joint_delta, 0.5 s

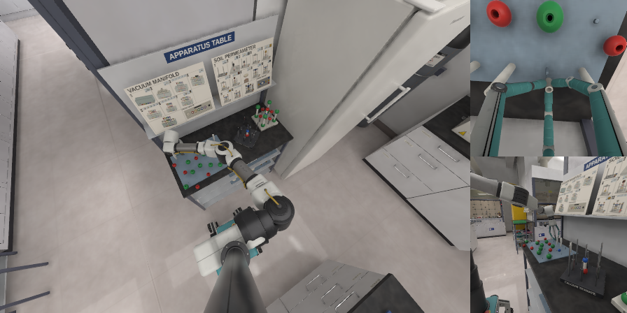R joints 75 -2 -94 52 68 -70 -8, 734 83 36, 23 1 -97, 37 93 10, 10, tips 0 -11 199, 10 6 199, -11 6 199. Torso joints 456. Base. Camera 37 -31 1111, 39 -20 -90, -45 -89 0

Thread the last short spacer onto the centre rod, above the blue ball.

R511508507520502486506490t500513495i485491493m515491494 B500500500
